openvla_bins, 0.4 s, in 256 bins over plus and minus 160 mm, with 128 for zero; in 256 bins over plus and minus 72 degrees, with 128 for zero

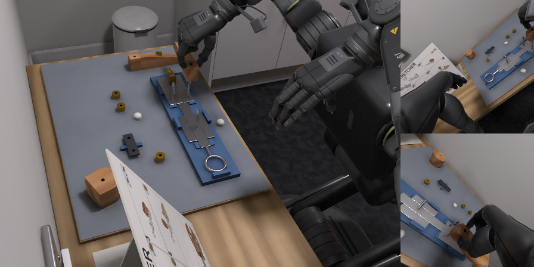R -20 -166 1009, -17 60 78, -92 20 -35, 9, tips 19 31 124, 15 65 125, 6 45 62, -10 43 56, -22 42 51. L 192 -43 796, -9 71 70, 95 -15 27, 96, tips 15 12 123, 21 -106 124, 4 -106 125, -13 -107 122, -28 -104 102. Camera 718, 9 -71 -70

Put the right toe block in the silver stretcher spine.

127 129 130 128 128 128 0 128 128 128 128 128 128 128 128 128 128 128 128 128 128 128 128 128 128 128 128 128 255 128 128 128 128 128 128 128 128 128 128 128 128 128 128 128
